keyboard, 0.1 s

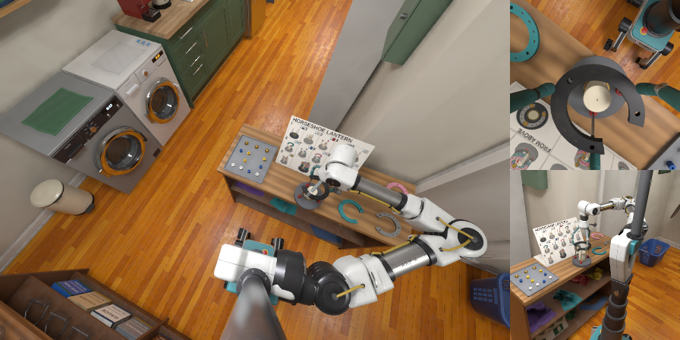R 295 853 301, 0 100 0, -95 0 30, 122, tips 0 -67 200, 58 34 200, -59 34 200. Base. Camera 1015, 0 91 42, 100 1 0

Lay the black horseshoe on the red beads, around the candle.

> f3 x15
